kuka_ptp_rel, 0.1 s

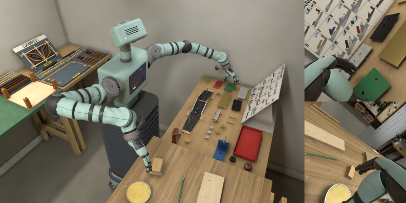R joints 60 119 -54 123 -120 71 -136, 397 -464 289, 0 0 -100, 87 -50 0, 81, tips 13 -10 103, 18 89 104, 3 90 105. L joints 44 76 -57 51 135 -46 -30, 521 592 57, 0 -2 -100, -99 15 -1, 68, tips 13 1 104, 20 -80 105, 5 -79 105. Torso joints 299. Base. Camera 742 -938 1081, -40 66 -63, 87 48 -5

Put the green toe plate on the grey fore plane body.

L: PTP_REL {A1 0.19, A2 -1.28, A3 0.53, A4 -2.49, A5 0.50, A6 -1.09, A7 -1.16}
L: GRIP(68.1)
